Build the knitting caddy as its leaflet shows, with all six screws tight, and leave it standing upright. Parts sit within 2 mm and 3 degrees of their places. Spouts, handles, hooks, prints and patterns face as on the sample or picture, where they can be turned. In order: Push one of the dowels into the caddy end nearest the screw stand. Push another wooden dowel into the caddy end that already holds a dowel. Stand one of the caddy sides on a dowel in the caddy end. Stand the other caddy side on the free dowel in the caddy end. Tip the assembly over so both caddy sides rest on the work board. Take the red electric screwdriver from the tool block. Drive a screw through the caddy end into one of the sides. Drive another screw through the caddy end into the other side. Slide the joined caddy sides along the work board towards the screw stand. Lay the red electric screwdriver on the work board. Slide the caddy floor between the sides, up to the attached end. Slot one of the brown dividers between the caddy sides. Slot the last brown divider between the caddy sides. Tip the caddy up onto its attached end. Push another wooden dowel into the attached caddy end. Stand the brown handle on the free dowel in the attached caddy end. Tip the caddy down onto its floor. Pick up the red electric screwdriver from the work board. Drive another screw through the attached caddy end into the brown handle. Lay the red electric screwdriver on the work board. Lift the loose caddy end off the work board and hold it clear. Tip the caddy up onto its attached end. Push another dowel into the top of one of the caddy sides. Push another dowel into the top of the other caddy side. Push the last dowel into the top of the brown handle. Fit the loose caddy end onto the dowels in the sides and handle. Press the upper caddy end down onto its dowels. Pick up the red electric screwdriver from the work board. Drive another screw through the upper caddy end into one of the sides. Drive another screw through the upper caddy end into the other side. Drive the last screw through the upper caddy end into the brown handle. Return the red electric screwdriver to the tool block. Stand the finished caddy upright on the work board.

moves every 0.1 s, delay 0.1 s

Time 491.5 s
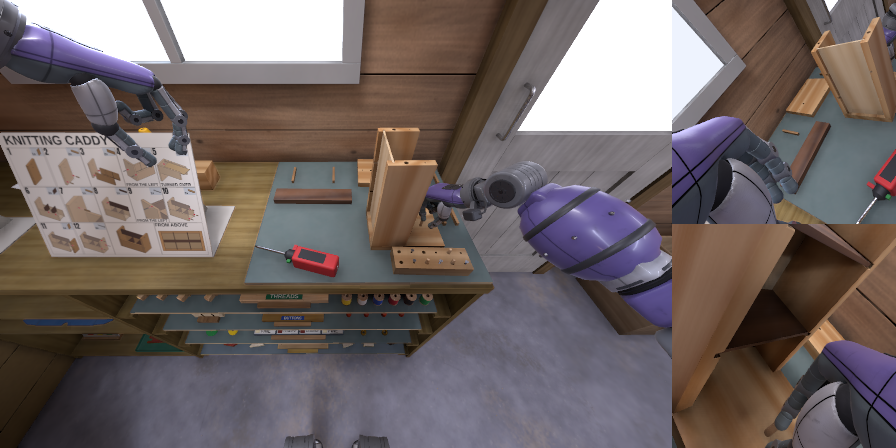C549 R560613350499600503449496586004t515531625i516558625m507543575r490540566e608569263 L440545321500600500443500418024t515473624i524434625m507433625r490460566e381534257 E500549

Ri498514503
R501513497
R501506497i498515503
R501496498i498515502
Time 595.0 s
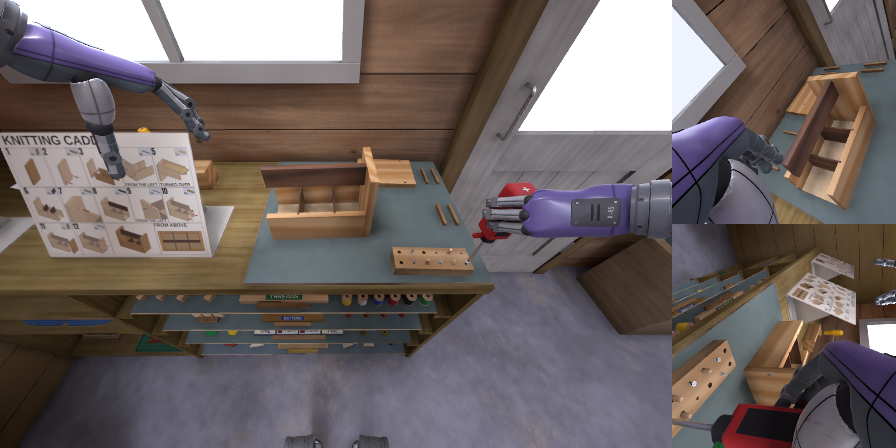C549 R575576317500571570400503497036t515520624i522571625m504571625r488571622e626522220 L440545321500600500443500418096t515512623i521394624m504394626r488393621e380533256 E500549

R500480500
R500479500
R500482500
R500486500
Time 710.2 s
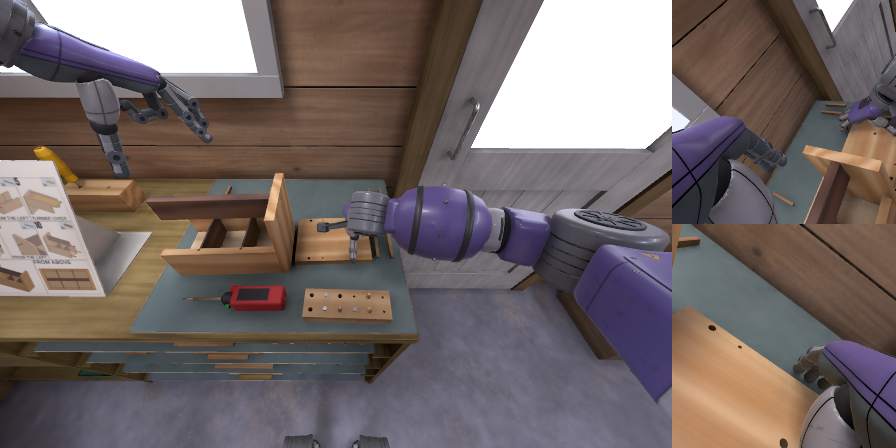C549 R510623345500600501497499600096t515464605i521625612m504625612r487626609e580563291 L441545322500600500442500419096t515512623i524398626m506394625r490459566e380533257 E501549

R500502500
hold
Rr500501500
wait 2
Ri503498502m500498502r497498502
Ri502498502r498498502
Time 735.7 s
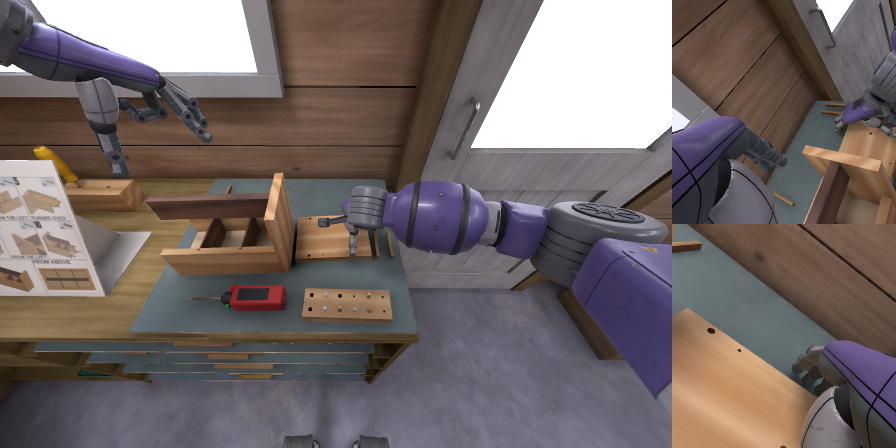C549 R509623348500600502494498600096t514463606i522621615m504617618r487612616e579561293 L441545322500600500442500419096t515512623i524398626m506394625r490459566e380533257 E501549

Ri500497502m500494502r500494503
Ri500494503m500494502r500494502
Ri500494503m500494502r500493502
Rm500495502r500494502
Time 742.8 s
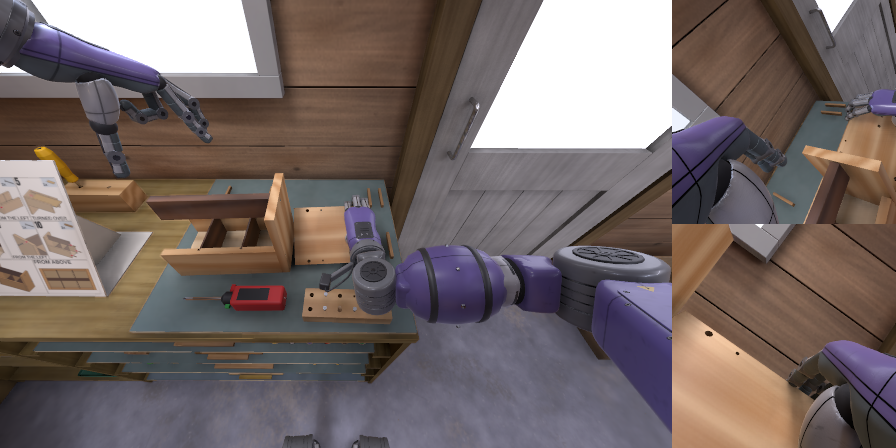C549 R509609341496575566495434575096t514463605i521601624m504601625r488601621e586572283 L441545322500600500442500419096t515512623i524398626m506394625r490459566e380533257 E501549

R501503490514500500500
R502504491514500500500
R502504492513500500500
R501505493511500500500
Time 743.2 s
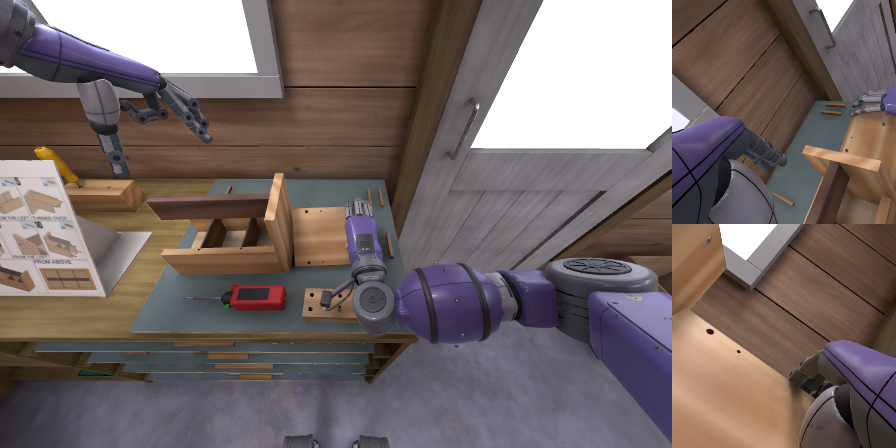C549 R510607338496562578496422562096t513463605i521602624m504602625r488602621e586576281 L441545322500600500442500419096t515512623i524398626m506394625r490459566e380533257 E501549

R501506495508500500500
R501507497506500500500
R501507498
hold
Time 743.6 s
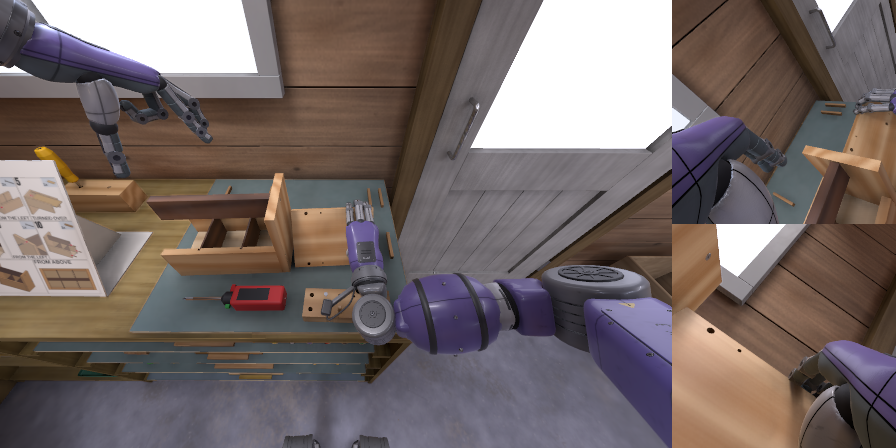C549 R510606336496556583496417556096t513463605i521602624m504602625r488602621e585577280 L441545322500600500442500419096t515512623i524398626m506394625r490459566e380533257 E501549

Ri500493502
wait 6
L501501501t500497501i500498500m500501500
L505504503498498500500t500489502i500504500m500506500
L511509507496496501500t500484502i500509500m500512500
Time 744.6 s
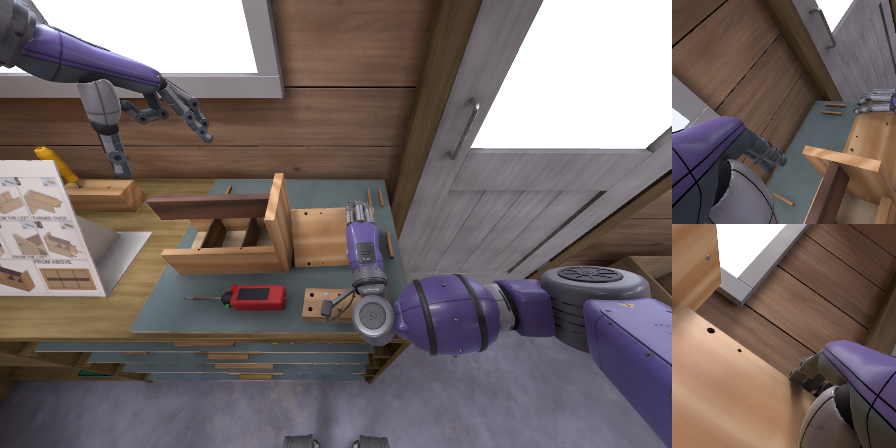C549 R510606336496556583496417556096t513463605i521603624m504602625r488602621e585577280 L442546322500600499443499418096t515509624i524399626m506395625r490459566e381533258 E501549

L521515512494494502500t500486501i500511500m500512500
L530521516492492503500t500490500i500510500m500512500
L536525518490489503500t500492500i500510500m500512500
L538528520489488503500t500490500i500511500m500512500
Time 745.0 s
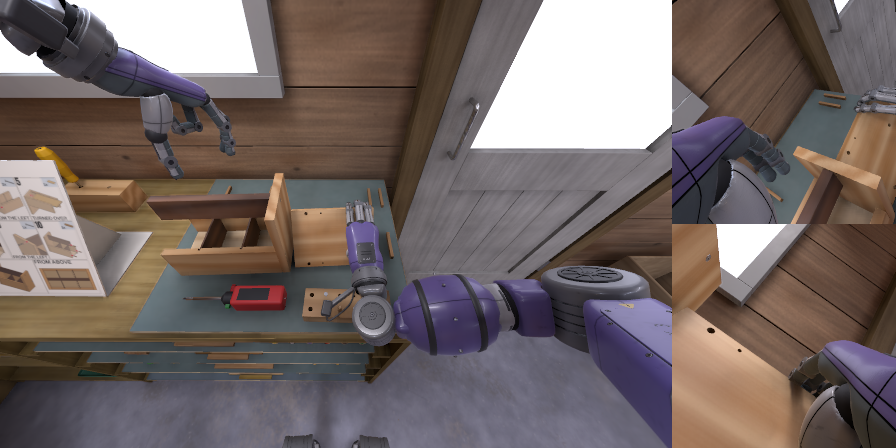C549 R510606336496556583496417556096t513463605i521603624m504602625r488602621e585577279 L453554328497599487453488413066t515493625i524413626m506411625r490459566e389535272 E501549

L539529520488488503500t500489500i500510500m500512500
L539529520489488504500i500510500m500511500
L539529520489488504500t500498500i500505500m500505500
L540530520489488503500t500498500i500504500m500504500e542504531
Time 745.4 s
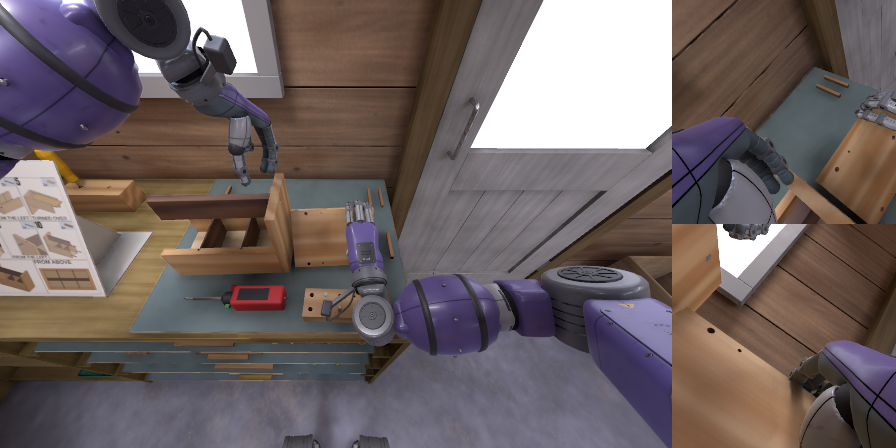C549 R510606336496556583496417556096t513463605i521603624m504602625r488602621e585577280 L469566335496595469470470409044t515483625i524424626m506424626r490459566e405538289 E501549

L539530520489488503500t500499499i500502499
L537528520489489503500t500492499i500505499m500505499r500500498
L538529520489489503500t500498500i500501500m500501500r500501500
L538529519489488503500i500499500m500499500
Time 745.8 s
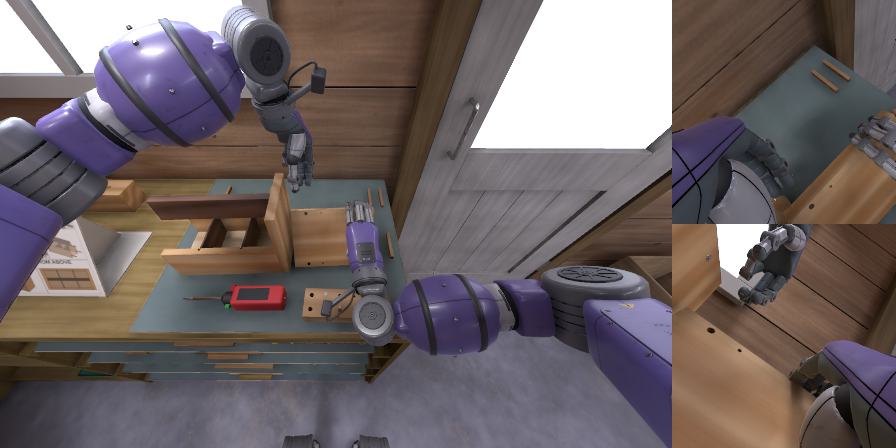C549 R510606336496556583496417556096t513463605i521603624m504602625r488602621e585577279 L486578343499588453488453413036t515479624i524428625m506428625r490460565e425541300 E501549

L536528518490489503500r500500501
L532525517491490503500t500501500
L523518512494493502500
L515511508497495501500
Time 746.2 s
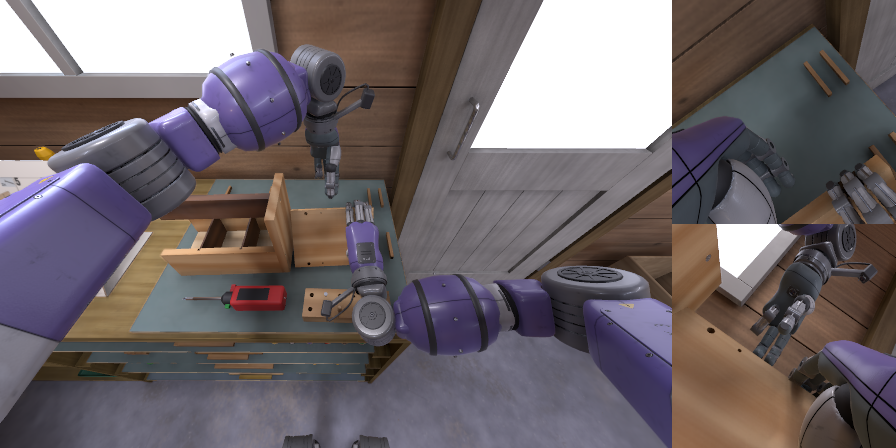C549 R510606336496556583496417556096t513463605i521603624m504602625r488602621e585577279 L500588349503580441502441420040t515480625i524426625m506426625r490460566e446542304 E501549

L506506505
L502502502500499500500
L500501501
hold
L500501500
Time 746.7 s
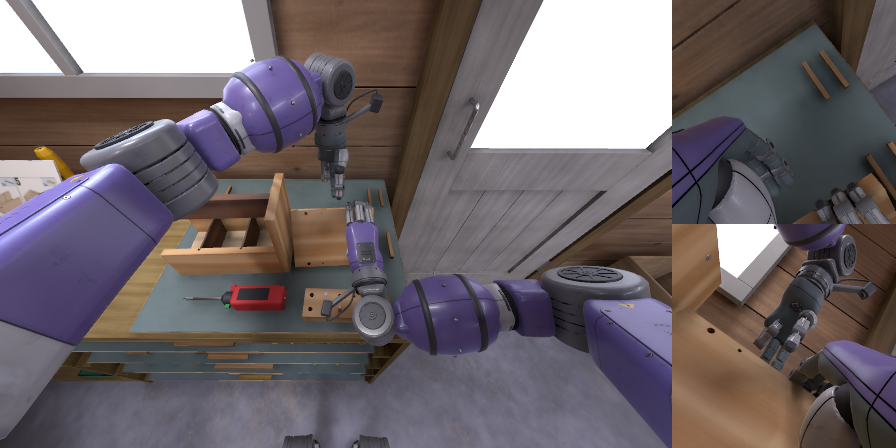C549 R510606336496556583496417556096t513463605i521603624m504602625r488602621e585577279 L501589350504580440505440420040t515481625i524426625m506426625r490460566e449543304 E501549

L500503495501500500500
L499507490502500500500
L498513486503500500500
L499518484
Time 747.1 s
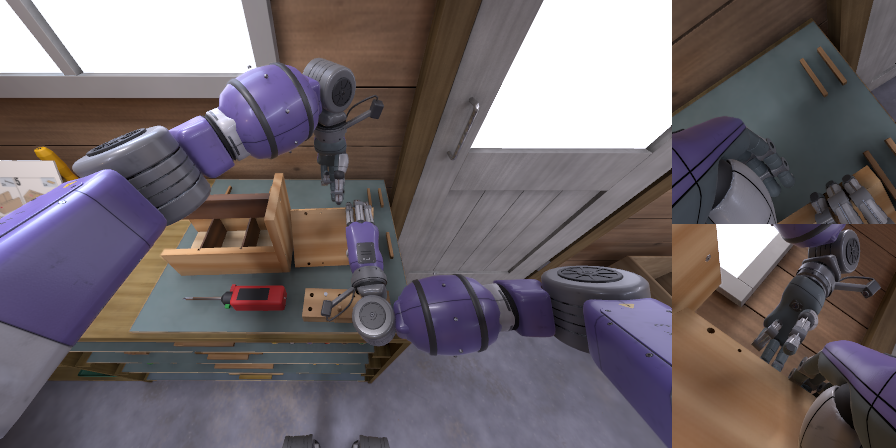C549 R510606336495556583496417556096t513463605i521603624m504602625r488602621e585577279 L501592346504582443505442418040t515481625i524426625m506426625r490460566e444546304 E501549

L500519485e488510497
L501518488500500500500
L501514491
L500510494
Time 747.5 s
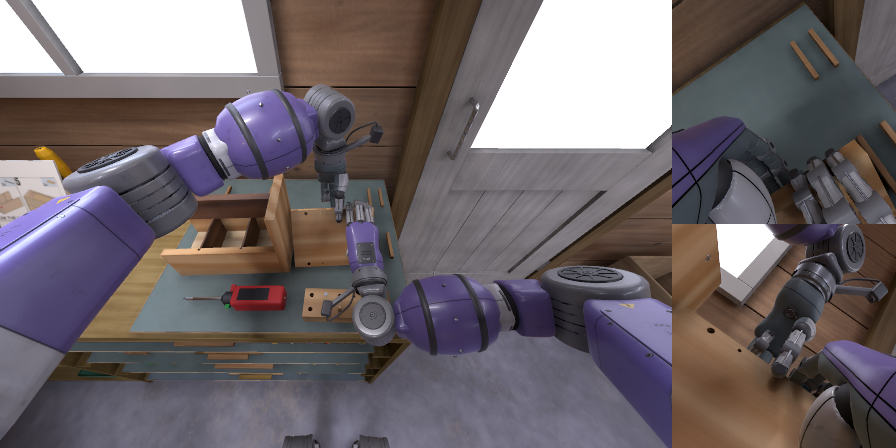C549 R510606336495556583496417556096t513463605i521603624m504603625r488602621e585577279 L501600341504582443505443418040t515481625i524426625m506426625r490460566e440550302 E501549

L500505498
L500502500
hold
hold
hold
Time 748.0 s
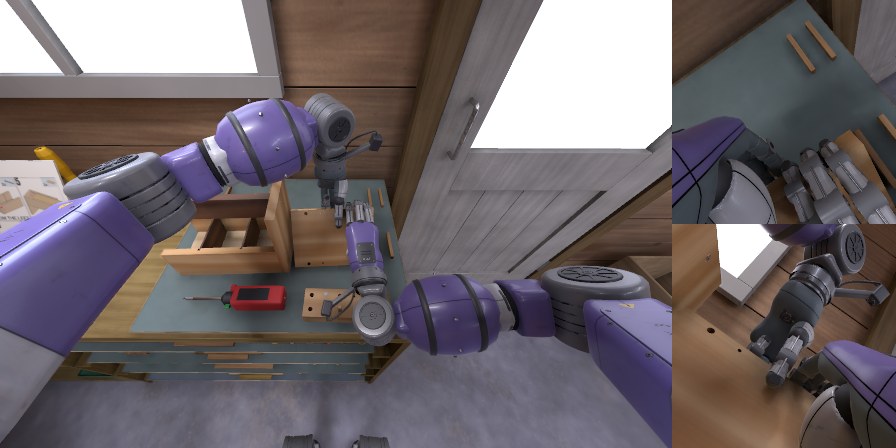C549 R510606336496556583496417556096t513463605i521603624m504603625r488602621e585577279 L501601340504582443505443418040t515481625i524426625m506426625r490460566e440551302 E501549

hold
hold
L500500502
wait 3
Lt500494500i500504500m500505500
hold
Lt500494500i500504500m500505500
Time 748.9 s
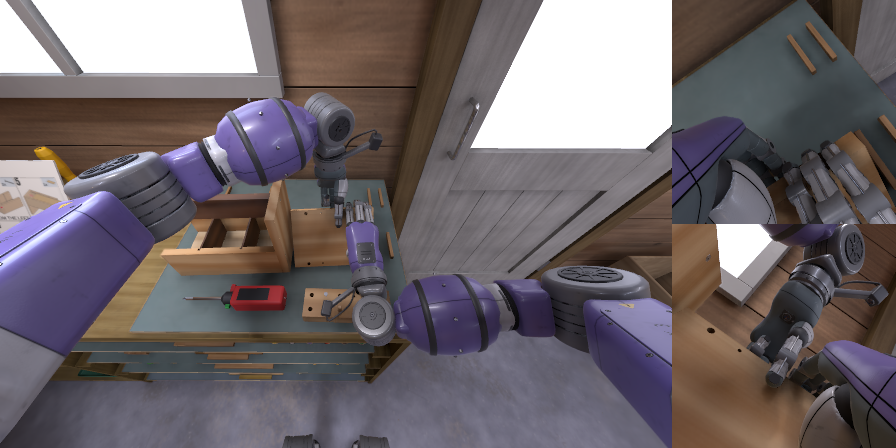C549 R510606336495556583496417556096t513463605i521603624m504603625r488602621e585577279 L501601340504582443505443418035t515478625i524428625m506428625r490460566e440551302 E501549

Lt500495500i500504500m500505500
Lt500495500i500504500m500505500
Lt500495500i500504500m500505500
Lt500495500i500504500m500505500
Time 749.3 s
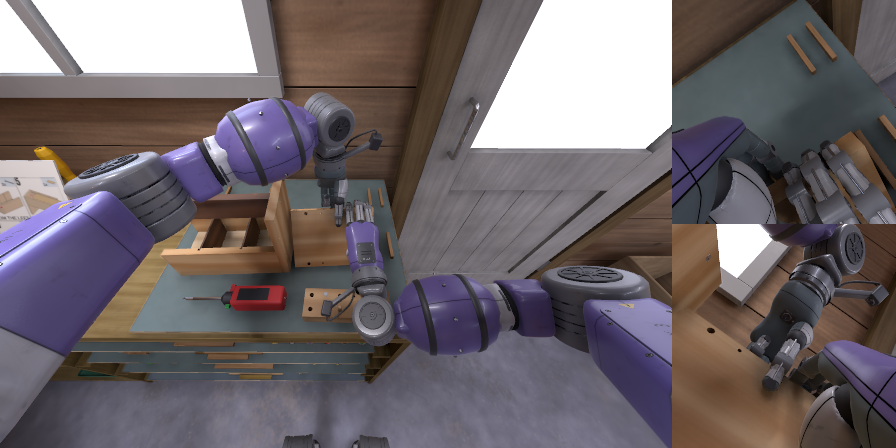C549 R510606336496556583496417556096t513463605i521603624m504603625r488602621e585577279 L501601340504582443505443418023t515472625i524433625m506434625r490460566e440551302 E501549

Lt500495500i500504500m500505500
L500501501t500495500i500504500m500505500
Lt500500499i500504500m500501499
Li500504500m500500499
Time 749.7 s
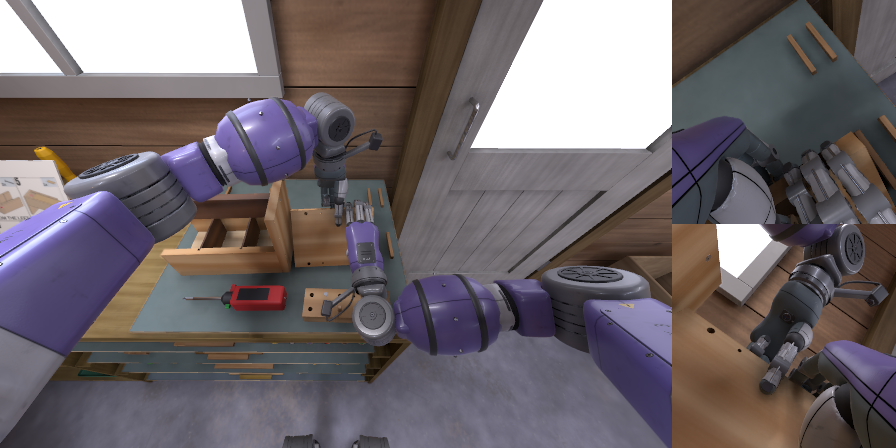C549 R510606336495556583496417556096t513463605i521603624m504603625r488602621e585577279 L501601340504582443505443418016t515469625i524438625m506438626r490460566e440551302 E501549

Lt500496499i500499500m500502499
Lt501482495i499505498m500509497r500500499
Lt503469488i498512495m499515494r500500497
Lt505461481i497518493m499519491
Lr500500497
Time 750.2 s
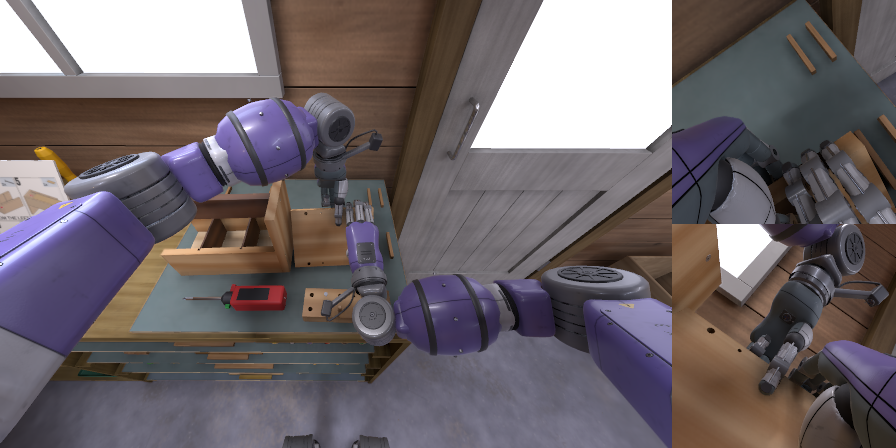C549 R510606336496556583496417556096t513463605i521603624m504603625r488602621e585577280 L501601340504582443504443418012t515466624i523439625m506439625r490460564e440551302 E501549

Lt505463482r500500497
hold
Lm497519490r500500497
hold
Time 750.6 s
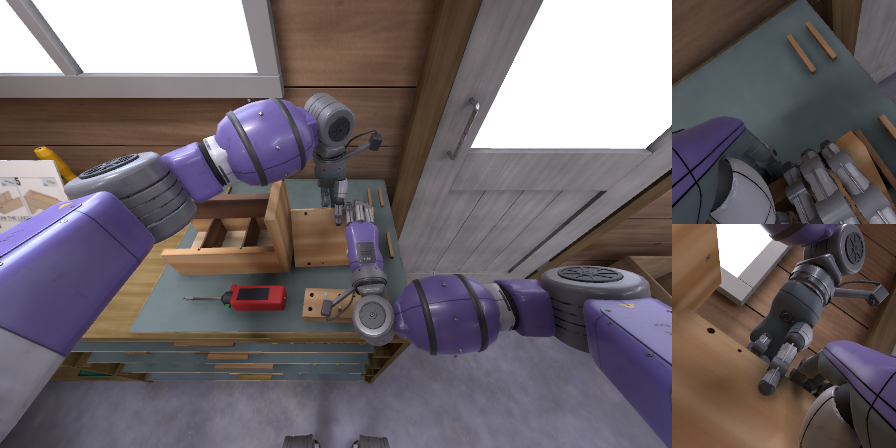C549 R510606336495556582496417556096t513463605i521603624m504603625r488602621e585577280 L501601340504582443504443418012t515466624i523439625m506439625r490460560e440551302 E501549

Lr500499497
hold
hold
Lr499499498
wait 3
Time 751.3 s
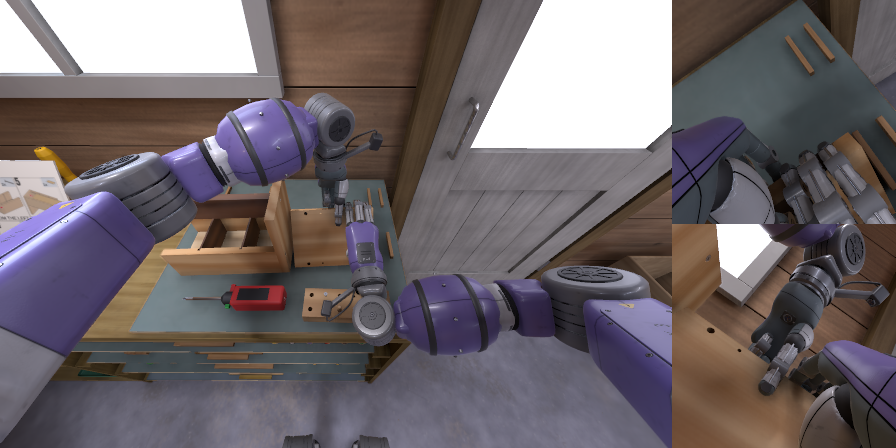C549 R510606336495556583496417556096t513463605i521603624m504603625r488602621e585577279 L502601340504582443504443418012t514466624i522439625m500440625r489458556e440551302 E501549

hold
R501507501t500501501i500496501m500497500r500498500
R501506501t501500500i500499500m500499500r500499500 Lt505463482m505520490r500499500
R501505501t501500500i500501500m500501500r500501500
R501503501502500500500t499500500i500501500m500501500r500502500
R501501501t499500500i500502500m500502500r500502500 L499500500500500501500
R501500501m500503500r500503500e499498502
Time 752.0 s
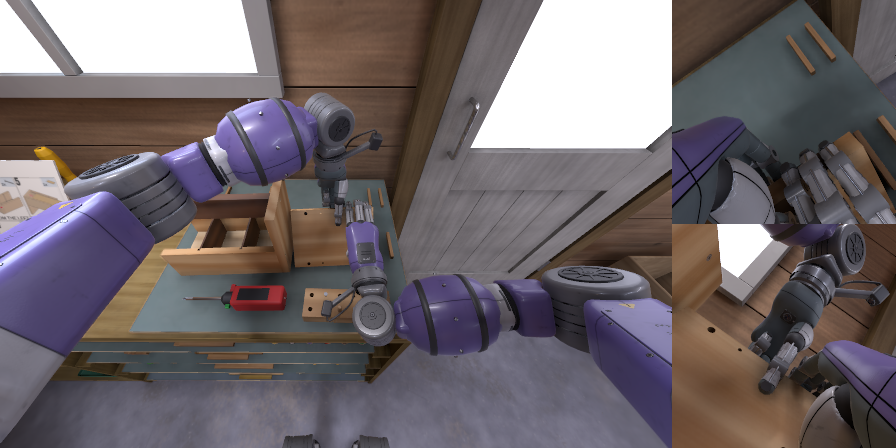C549 R510606336495556583496417556096t513463605i521606623m504605624r488605621e585577279 L501601340504582443504443418012t514466624i523439625m504439625r489457556e440551302 E501549

R501500501t501500500i500510495m500512495r500512495 L500501500
Ri499516489m500518489r500521487
Rt501501501i500521484m500519486r500522484
Ri500514488m500512490
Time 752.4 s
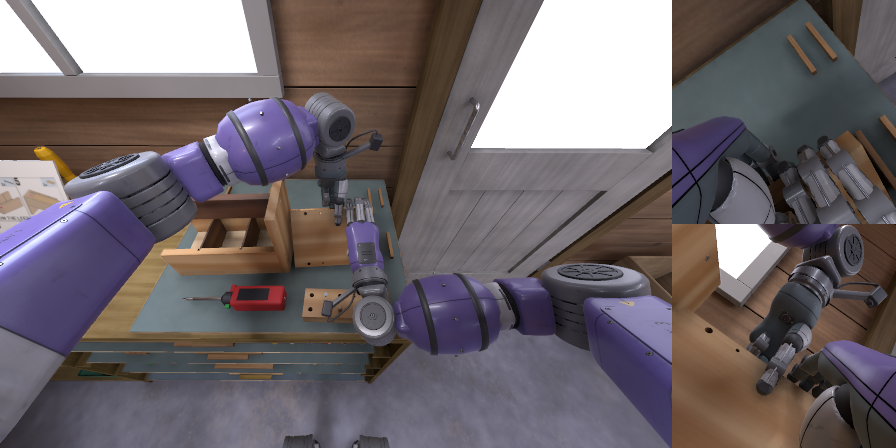C549 R510606336495555583496417555096t514463605i521618617m504619617r488620613e585577280 L501601340503582443505443418012t514466624i523439625m504439625r489457556e440551302 E501549

Ri500508493m500509493
Rt500502502
R500500501t501501501
Rt502501501
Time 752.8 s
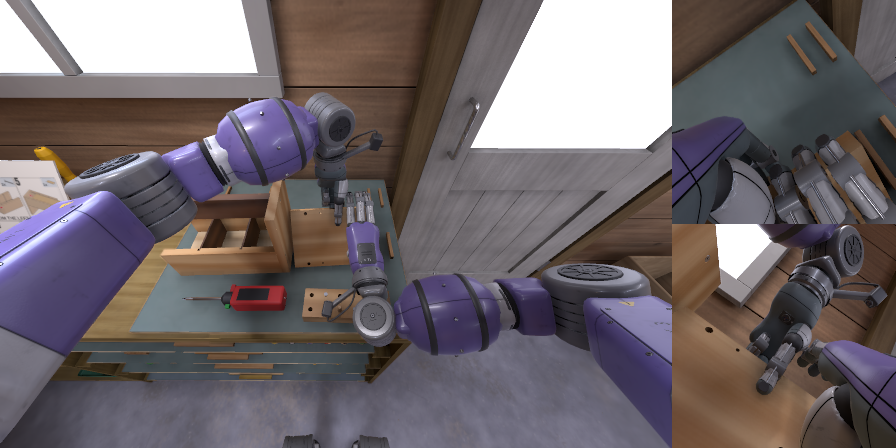C549 R510606336495556583496417555096t514464606i521629607m504630608r488631604e585577280 L501601340503582443505443418012t514466624i523439625m504439625r489457556e440551302 E501549

R500499500
R500492491
R501486483
R501489486
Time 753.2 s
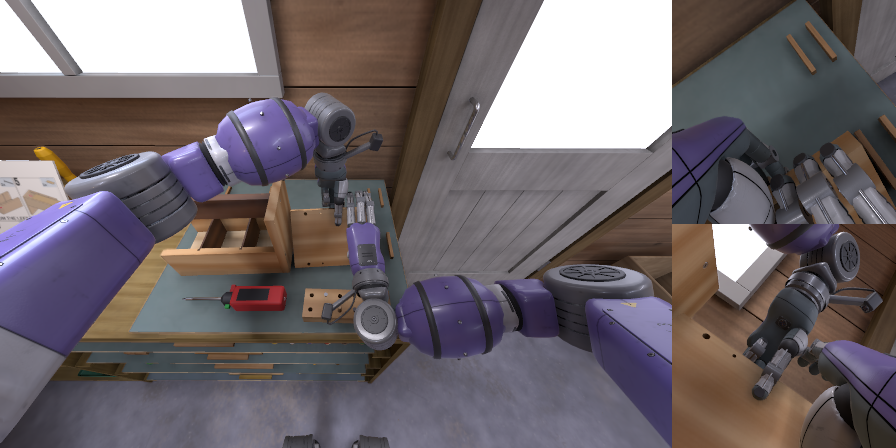C549 R510603332495555583496417555096t516464607i521630607m504631608r488631604e586577279 L501601340503582443504443418012t514466624i523439625m504439625r489457556e440551302 E501549

Rt499500499 L500500500
R500500500
Lt503464482m501520489
R501500500 L500499500
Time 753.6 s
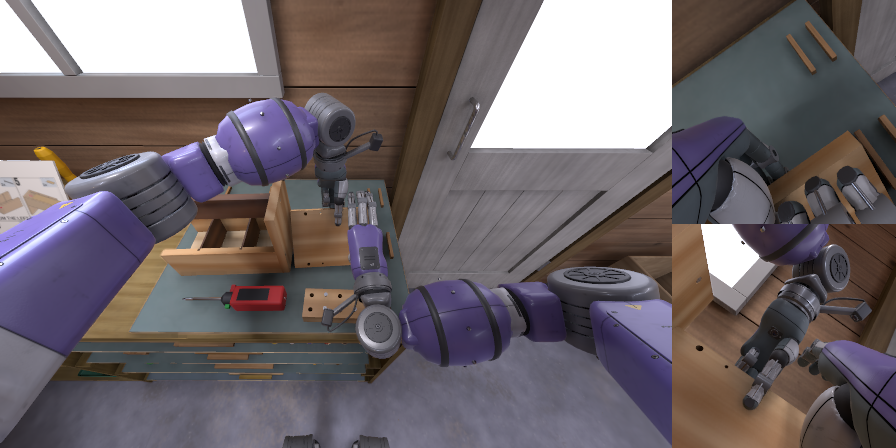C549 R510602331495555583496416555096t515464606i521630607m504631608r488631604e587577278 L501601340503582443505443418012t515466624i523439625m506439625r489457556e440551302 E501549

R508499499 L501492500
R517498498e515492496 L502483500i497517493m495516492
R530496497499500500500e527484491 L502469500501500500500
R539494497498499499500e536478484 L502457500502500500500t503464482i497516493m495518491
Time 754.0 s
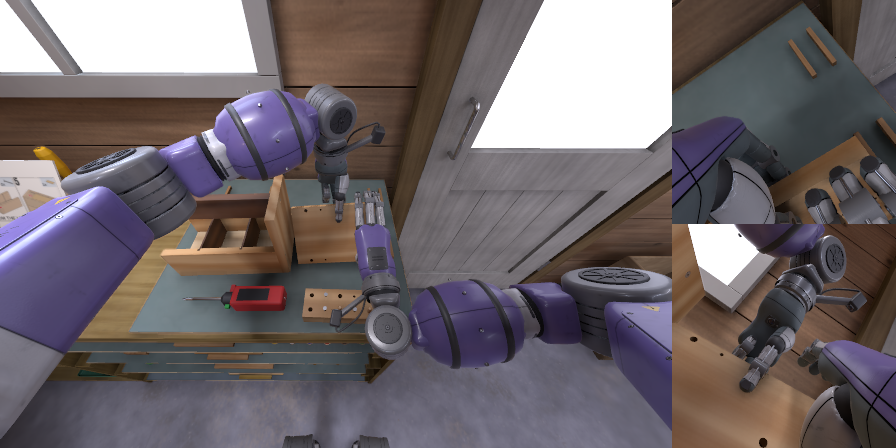C549 R518601330496555583496417555096t515464606i521630607m504631608r488631604e593573276 L502594340503582444505443418012t513466624i523440625m509438626r489457556e440547302 E501549

R539491501495497498500e539471481 L502448500503501500500t505464482m497520489
R535487506491495497500e538464481 L501446499503501500500
R530483511487494496500e535458482 L500444499504501499500e498465502
R524479514485493495500 L500446499504501499500m494518491e497460500
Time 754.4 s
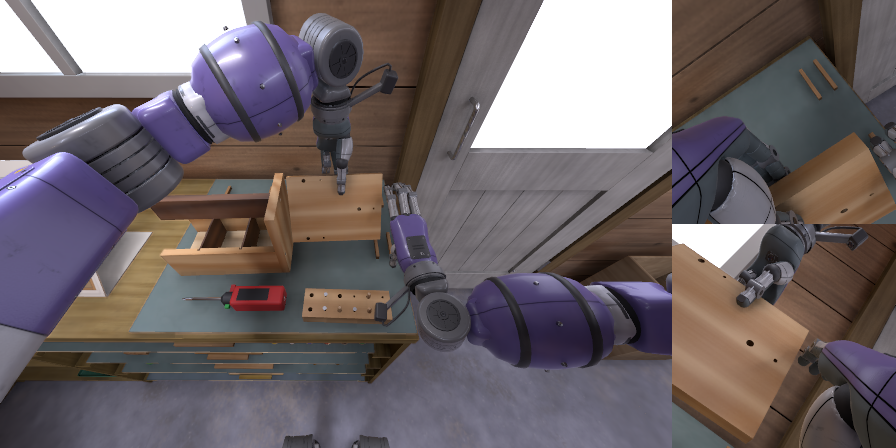C549 R532596332493565575488424564096t515464606i521630607m504631608r488631604e609558268 L502572340503585448504448415011t515466624i523440624m511439625r489457556e440535304 E501549

R524473516484492495500 L499445500504501499500e498455498
R525469515484492495500 L500446500504501500500e500458495
R526464510484492495500 L500445499505501500500t506464483m499520490e501458493
R526460503484492495500 L500445499505501500500
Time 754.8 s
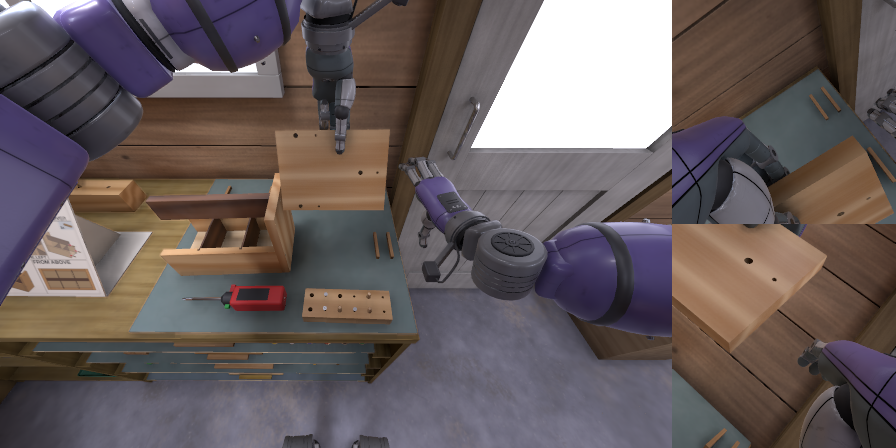C549 R543584338492582557474443578096t515464606i521630607m504631608r488631604e620539259 L502548340503589454502454411012t513466624i522439625m507439625r489457556e440516302 E501549

R523458494484492496500 L500447499504501499500
R520457488485492496500 L500448499504501499500
R517460481485492496500 L496453500506501500500t507463482i498515494e501464486
R514464475484492495500 L492460500508501500500e493468485
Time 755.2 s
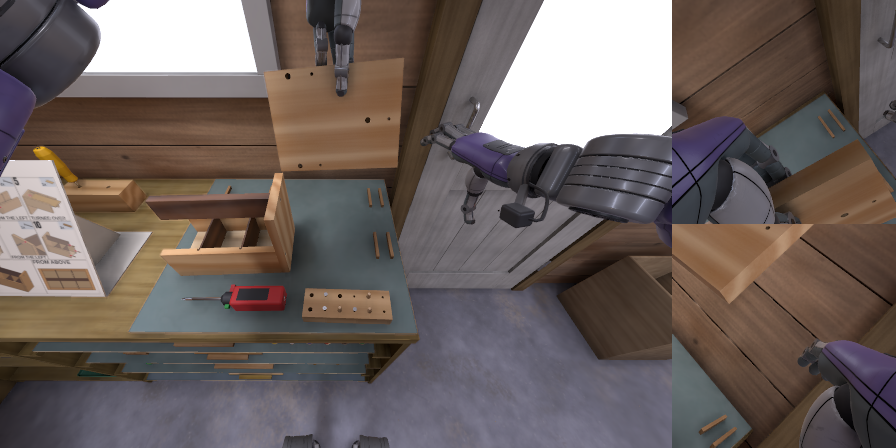C549 R552566333492593537462463585096t515464606i521630607m504631608r488631604e624529247 L502527340503592461500461408012t514466624i523440624m510439625r489457556e442503298 E501549

R513465474483492495500 L484470500511502499500e480483488
R514468477483491495500 L477485500514502498500e467497491
R514471484483491495500 L472494501516503498500e458504490
R515472491484492495500 L469497501517503498500e455508488
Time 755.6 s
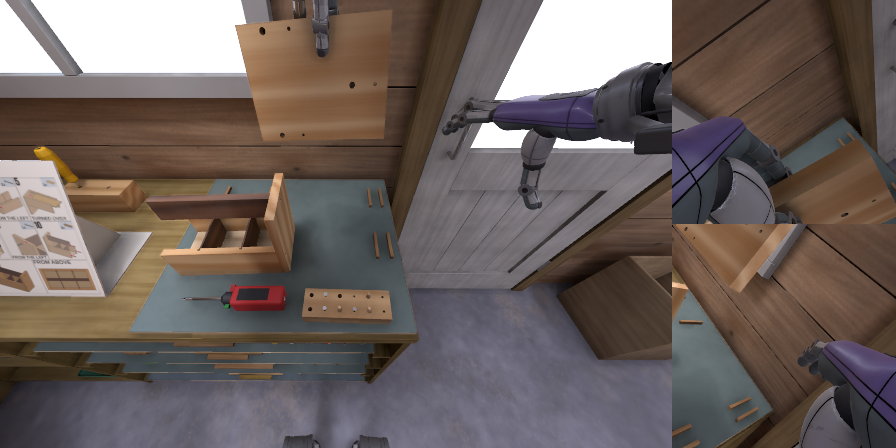C549 R559552323495599514449485585096t515464606i521630607m504631608r488631604e625525244 L493519341504598480496480402012t514466625i524440624m510439625r489457556e430499294 E501549

R513477495487494495500 L468498500518503498500e454510485
R509486498491496497500 L469500500517503498500t508463481m495520489e456512483
R505493499495498498500 L470500500517503498500e459514482
L469500500517503498500e461520482
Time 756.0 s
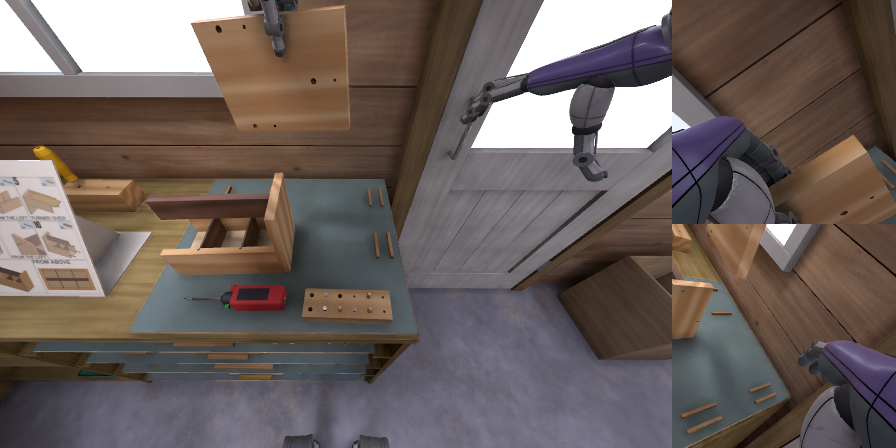C549 R563545321500600500443499582096t515464606i521630607m504631608r488631604e623521248 L480519342507600506492507401011t517467625i523439625m501442624r489457556e411504287 E501549

L468500500517504498500t504463481i498517493m504515492
L469500500517504498500i498519493m505512494
L469500501517503498500t499463482
L469501501518503498500m499514492
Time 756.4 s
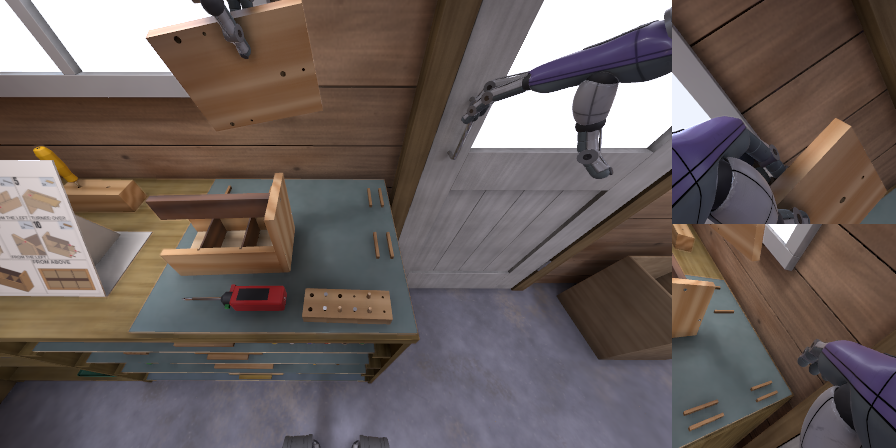C549 R563545321500600500443500582096t515464606i521630607m504631608r488631604e623520248 L466519343511594532487533406011t521466624i525438625m507442624r489457556e395514276 E501549

L469501501518503498500t497464482i496519492m499516491
L470501500517503498500
L474501500517503498500
L480502500518503498500
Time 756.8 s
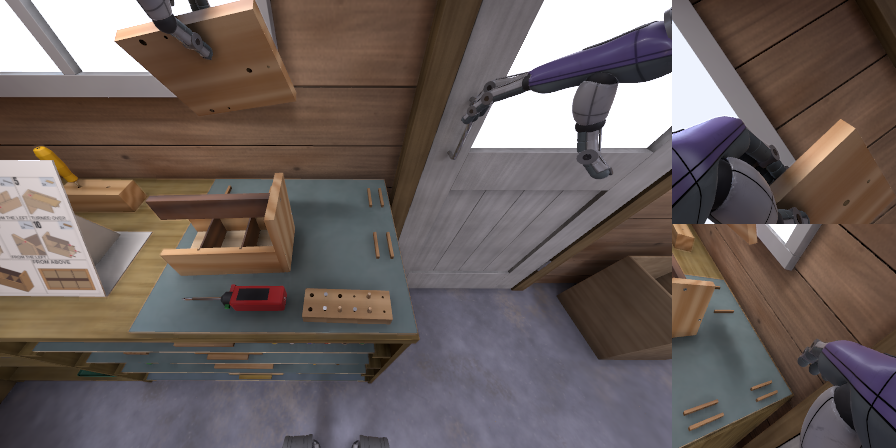C549 R563545321500600500443500582096t515464606i521630607m504631608r488631604e623520248 L454519344515582555484557419011t521466625i524439625m510441624r489457556e383524261 E501549

L488504499517503498500
L494504498516503498500t496464482i497517493
L498503498512502498500
L500502499508501499500
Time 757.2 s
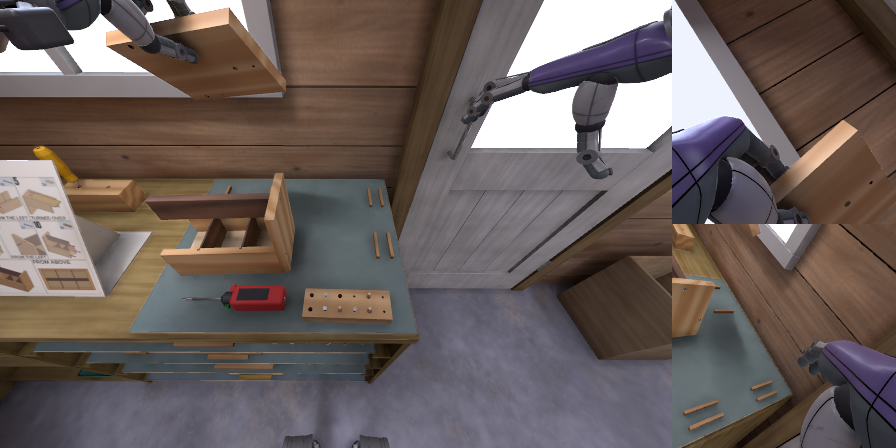C549 R563545321500600500443500582096t515464606i521630607m504631608r488631604e623520248 L450520344520568571483574435011t521466625i524439625m510441624r489457556e378529251 E501549

L501501500505501500500
hold
Lt495464482i497516493
hold
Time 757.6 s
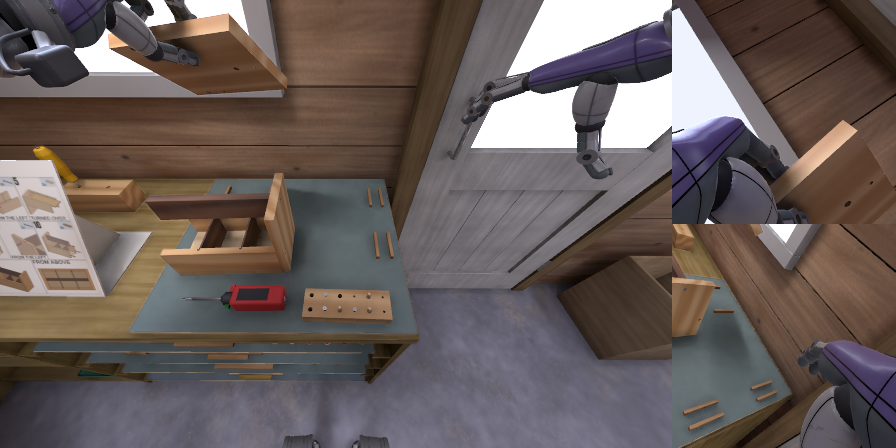C549 R563545321500600500443500582096t515464606i521630607m504631608r488631604e623520248 L451520344520564574483576438011t520466624i524439625m510441624r489457556e378530250 E501549

hold
hold
L500499499
Li498515494
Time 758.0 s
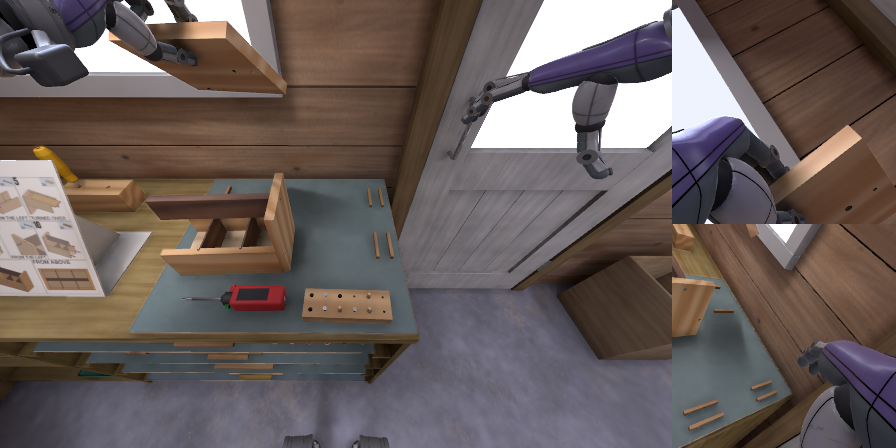C549 R563545321500600500443500582096t515464606i521630607m504631608r488631604e623520248 L451520344520565574483576438012t518467624i524440624m510440625r489457556e378530250 E501549

hold
L500499499
Li497513495m495520489
hold
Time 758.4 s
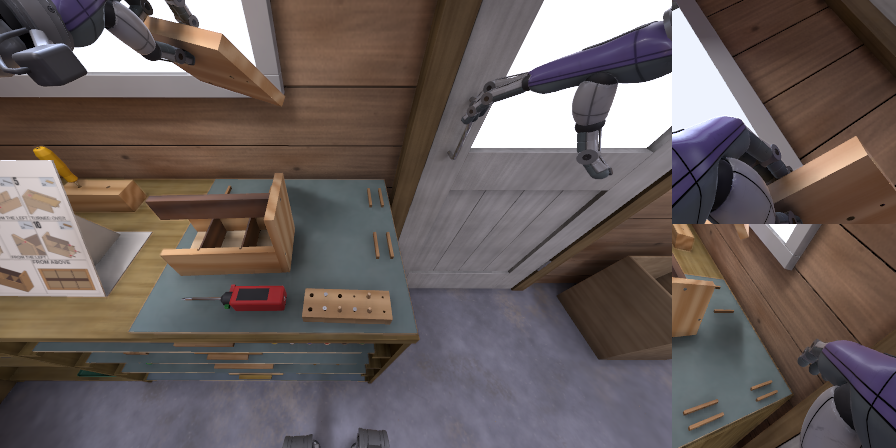C549 R563545321500600500443500582096t515464606i521630607m504631608r488631604e623520248 L451520344520565574483576438012t513466624i525441624m508438626r489457556e378530250 E501549

Lt504465483m496523488
Li497514495m502521489 B498503500
B494508500
B491513500
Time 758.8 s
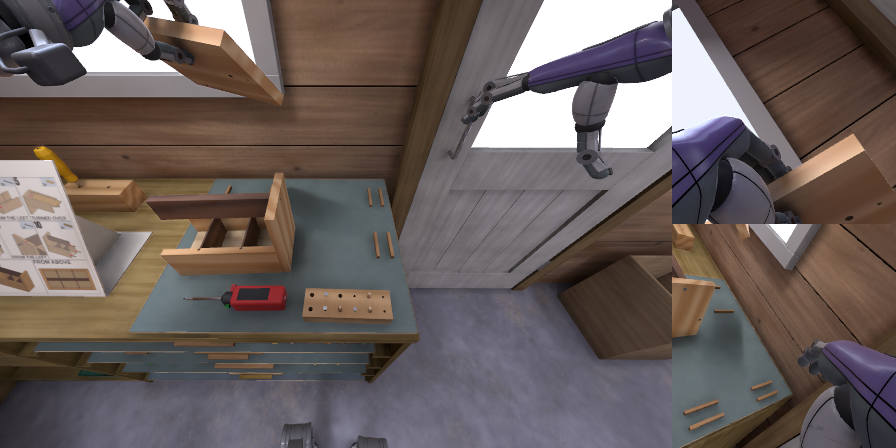C549 R563545321500600500443500582096t515464606i521630607m504631608r488631604e622520247 L451520344520565574483576438011t514466624i525441624m511438625r489457556e377530250 E501549

Li497512495m494522488 B488518501
B485522501
Lt505464483 B482526500
Li497514494m502521489 B480529500
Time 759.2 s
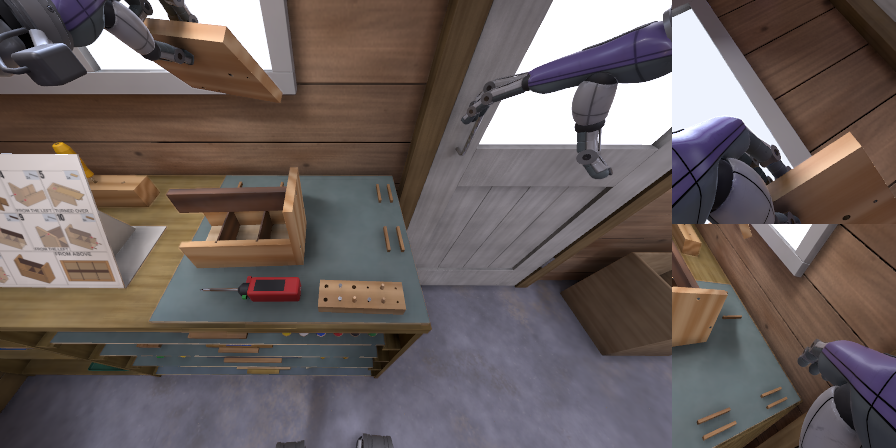C549 R563545321500600500443500582096t515464606i521630607m504631608r488631604e623520248 L451520344520565574483576438012t514466624i525439625m502440625r489457556e378530250 E501549

B477532501
Li497515494m504517491 B476534501
B475535501
B473537501
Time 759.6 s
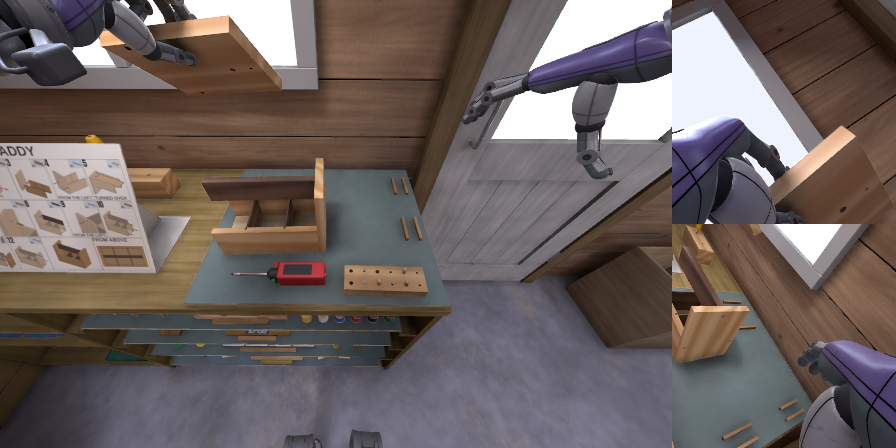C549 R563545321500600500443500582096t515464606i521630607m504631608r488631604e623520248 L451520344520565574483576438011t516467625i524439625m501442624r489457556e378530250 E501549

Lt501463482i498516494 B473538501
B474538500
B474537500
B475536501
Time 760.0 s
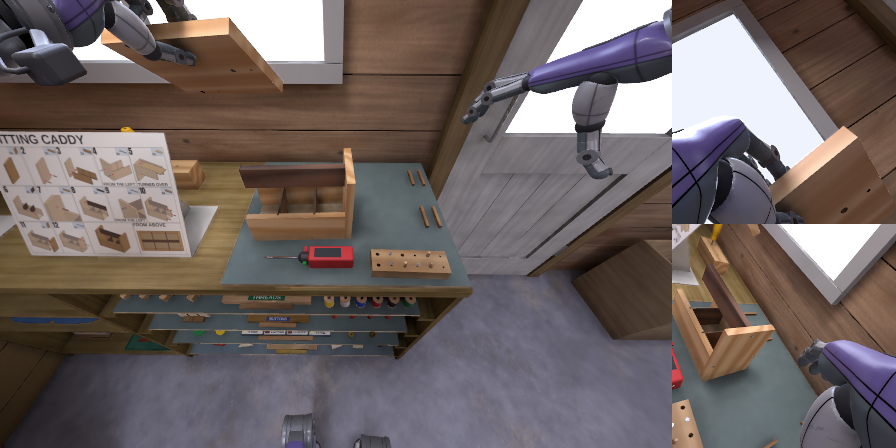C549 R563545321500600500443500582096t515464606i521630607m504631608r488631604e623520248 L451520344520565574483576438011t516467625i524440625m502442624r489457556e378530250 E501549

B476533501
B478531501
Lt500463482m503517491 B480529501
B483525500
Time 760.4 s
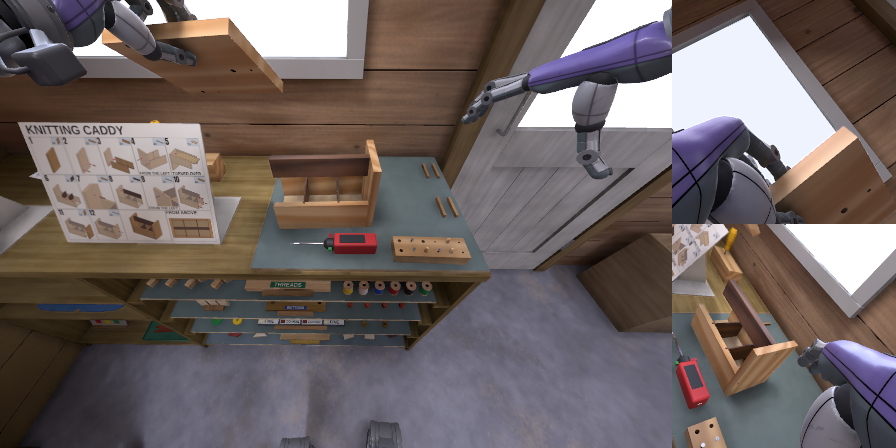C549 R563545321500600500443500582096t515464606i521630607m504631608r488631604e623520248 L451520344520564574483576438012t516467625i525440625m504441625r489457556e378530251 E501549

B485521500
B488517500
B491513501
B494508500
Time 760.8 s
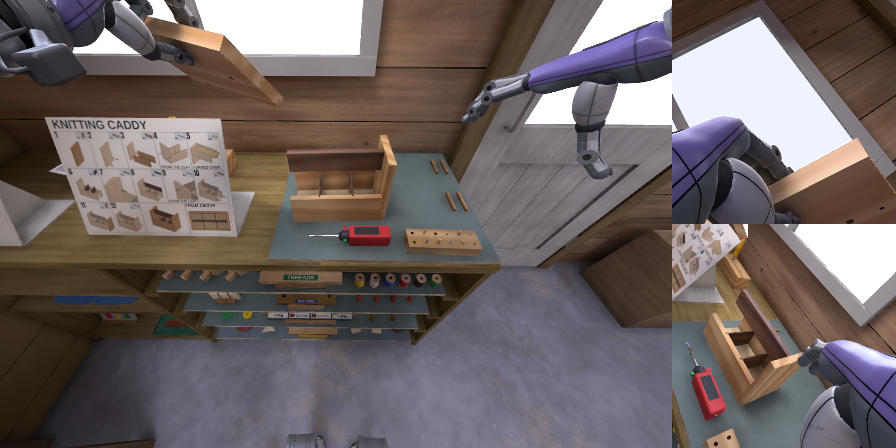C549 R563545321500600500443500582096t515464606i521630607m504631608r488631604e623520248 L451520344520564574483576438011t513467624i525442624m510439626r489457556e378530251 E501549

Li496512495m495520489
Lt506463483
hold
Lt507464483m497522488
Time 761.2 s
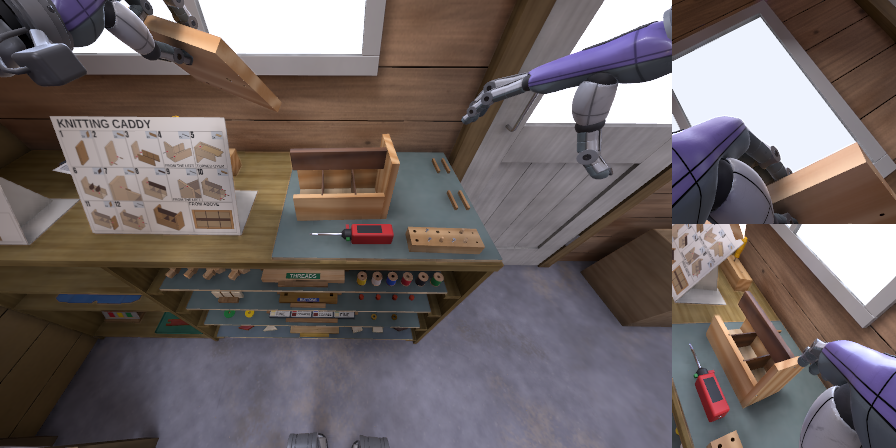C549 R563545321500600500443500582096t515464606i521630607m504631608r488631604e623520248 L451520344520565574483576438012t512466624i524441625m508438626r489457556e378530250 E501549

hold
hold
Lt506464482i498516493
hold
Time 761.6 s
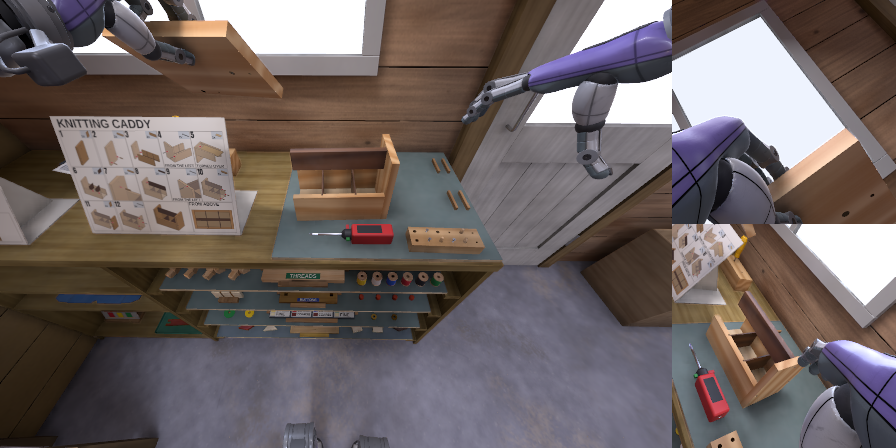C549 R563545321500600500443500582096t515464606i521630607m504631608r488631604e623520248 L451520344520565574483576438012t515466625i524439625m503440625r489457556e378530250 E501549

hold
hold
Rt500502503i501497504m500499502r500499501 Lt502464482i496516493m502519489
Rt501507508i501490510m501493506r499482508
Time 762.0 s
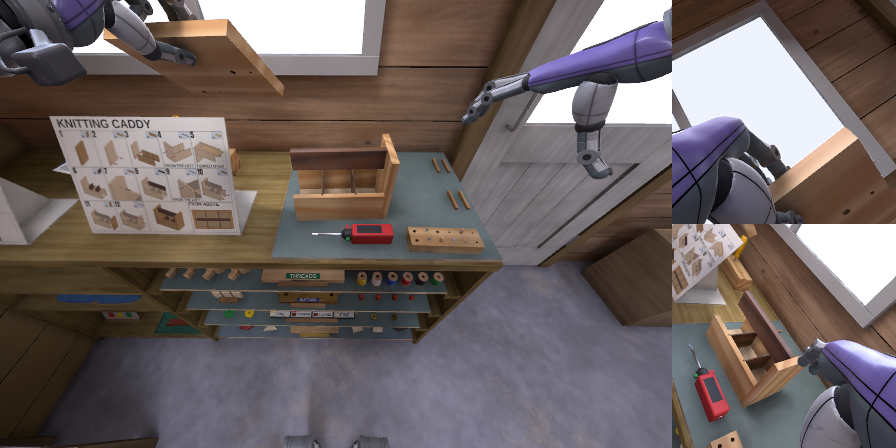C549 R563545321500600500443500582096t515464606i521629608m504631608r488630604e623520248 L451520344520565574483576438012t516467625i524439625m502441625r489457556e378530250 E501549

Rt501515513i502482514m502485512r500435504
Rt500520513i502481512m502482513r501418477
Rt501516509i502489507m502486510r502433454
Rt501510505i501492504m501488506r502470458
